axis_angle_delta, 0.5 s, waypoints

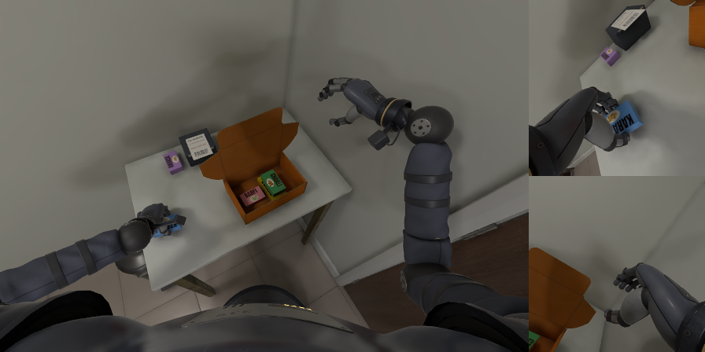R 571 -150 358, 45 43 -79, 66 44 61, 50, tips 15 15 124, 21 79 125, 4 79 125, -12 80 122, -27 82 109. L 376 335 29, 0 -1 -100, -94 -35 0, 46, tips 16 -15 124, 21 -76 125, 4 -76 125, -13 -75 121, -28 -74 109. Base. Head 2 57. Camera 120 2 739, 54 1 -84, 3 -100 0

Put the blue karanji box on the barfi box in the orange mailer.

right position: 0.0 0.0 0.0; gripper: 5.0; thumb: 0.0 0.0 0.0; index: 0.0 0.0 0.0; middle: 0.0 0.0 0.0; ring: 0.0 0.0 0.0
left position: 0.0 0.0 2.9; rotation: 0.96 0.23 -0.14 0.1; gripper: 3.1; thumb: 0.0 -2.3 -0.4; index: 0.0 1.2 -0.2; middle: 0.0 0.7 -0.2; ring: 0.0 0.3 0.0; little: 0.1 0.1 0.0
base: 0.0 0.0 0.0
